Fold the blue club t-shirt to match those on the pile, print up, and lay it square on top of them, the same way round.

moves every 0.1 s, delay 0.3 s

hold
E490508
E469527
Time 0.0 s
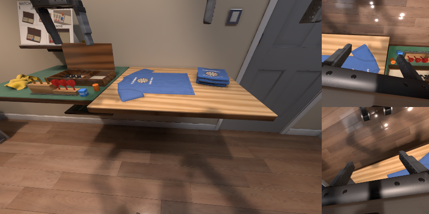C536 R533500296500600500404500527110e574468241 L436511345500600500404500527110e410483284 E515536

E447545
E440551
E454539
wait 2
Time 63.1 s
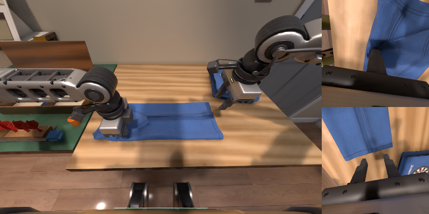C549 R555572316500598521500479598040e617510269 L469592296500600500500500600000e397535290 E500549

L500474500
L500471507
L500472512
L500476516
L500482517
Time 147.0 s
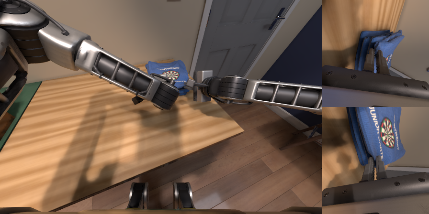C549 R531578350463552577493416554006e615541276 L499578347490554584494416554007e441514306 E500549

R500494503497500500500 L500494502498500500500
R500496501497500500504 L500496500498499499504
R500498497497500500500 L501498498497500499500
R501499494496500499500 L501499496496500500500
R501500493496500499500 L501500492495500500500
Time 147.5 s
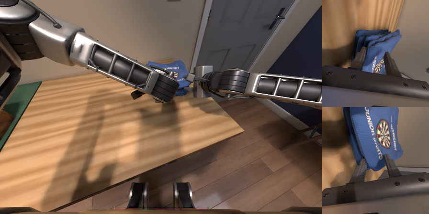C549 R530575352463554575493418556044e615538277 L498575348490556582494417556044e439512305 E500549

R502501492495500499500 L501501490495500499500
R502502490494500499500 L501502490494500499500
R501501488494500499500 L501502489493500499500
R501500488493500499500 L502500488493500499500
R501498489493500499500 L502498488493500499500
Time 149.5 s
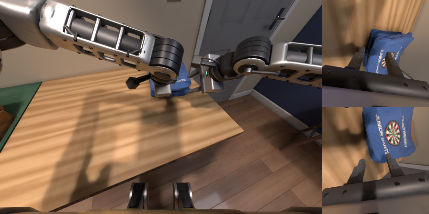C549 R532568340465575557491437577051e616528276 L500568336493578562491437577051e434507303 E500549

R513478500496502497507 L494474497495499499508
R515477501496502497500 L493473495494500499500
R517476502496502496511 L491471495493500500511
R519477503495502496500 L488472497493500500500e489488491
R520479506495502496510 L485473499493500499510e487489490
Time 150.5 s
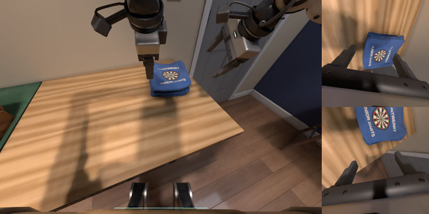C549 R548546341477585547490450586091e616518274 L491542333495590544490456589092e423497296 E500549

R519490506497502497504 L481487505495499500503
R516493505498501498500 L484490505496500500500
R512495504499501498500 L488493504
R507497502 L493496502499500500500
R502499501
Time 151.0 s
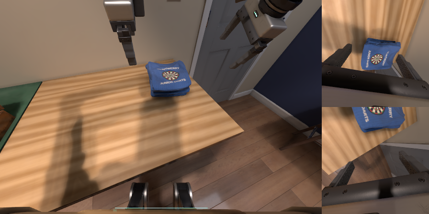C549 R560539345484590542489456589110e616514273 L480532336496594533488467594110e416497293 E500549

hold
hold
hold
hold
hold
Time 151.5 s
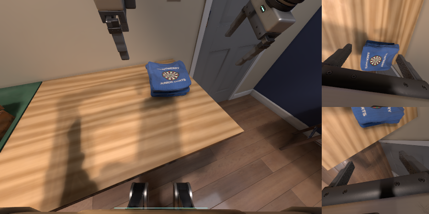C549 R563537346486590541489458590110e616514273 L476530337496595531489469594110e414497292 E500549

hold
hold
hold
hold
hold
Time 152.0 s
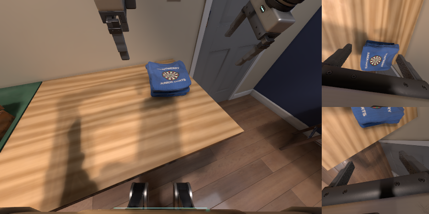C549 R563537346486590541489457590110e616514273 L476530337496595531489469594110e415497292 E500549

hold
hold
hold
hold
hold
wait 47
done
